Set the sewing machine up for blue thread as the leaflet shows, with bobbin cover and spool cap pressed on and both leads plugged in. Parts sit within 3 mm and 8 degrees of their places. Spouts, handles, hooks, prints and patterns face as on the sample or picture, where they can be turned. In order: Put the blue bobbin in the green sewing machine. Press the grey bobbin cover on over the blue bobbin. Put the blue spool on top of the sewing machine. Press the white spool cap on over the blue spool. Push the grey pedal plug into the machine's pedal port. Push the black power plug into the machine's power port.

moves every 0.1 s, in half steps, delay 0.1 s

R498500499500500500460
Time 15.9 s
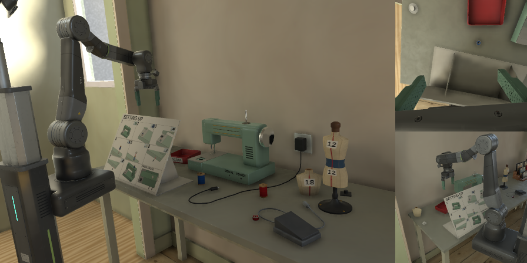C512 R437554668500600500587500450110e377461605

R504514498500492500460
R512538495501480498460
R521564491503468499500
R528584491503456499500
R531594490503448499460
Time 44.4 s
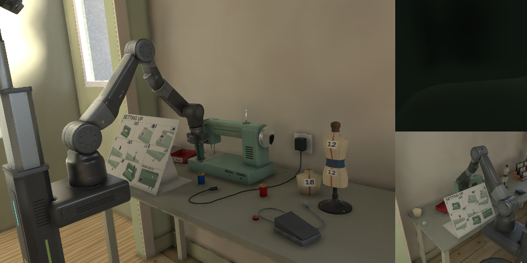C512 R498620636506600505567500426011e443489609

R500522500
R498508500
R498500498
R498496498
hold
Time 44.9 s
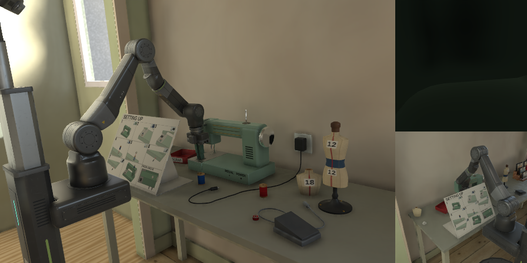C512 R498620636506600505567500426011e443488609

hold
R498496500500500500512
hold
hold
hold
hold
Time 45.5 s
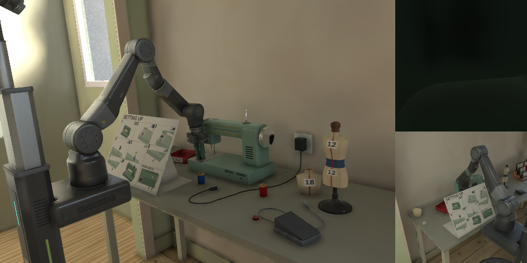C512 R498619636506600505567500426023e442488609

hold
R500476492498500502500
R500452482495500503527
R508452451492500511500
R517466418487500516500
R521488400487500514500
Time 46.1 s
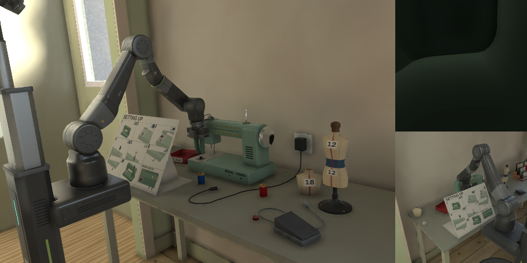C512 R499612631502600501567499426023e441485604

R519504396492500511500
R520510396492500509500
R515512397493500507500
R497510405495500505500
R478504418495500505500
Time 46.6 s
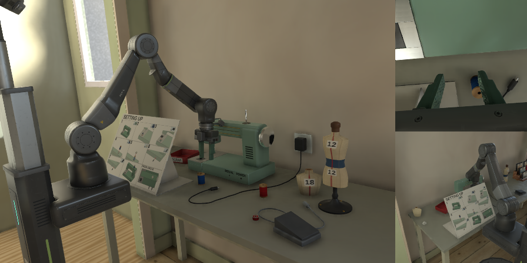C512 R505612603492599492567500426050e449485593

R471500443495500503500
R472498466496500501500
R483498484
hold
R498500500
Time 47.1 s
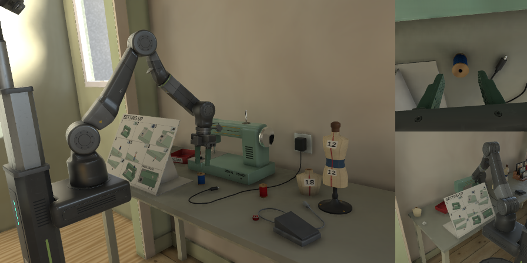C512 R499613589489599489567500426050e449482587

hold
R496500499
R494516499
R491532496
R491538494
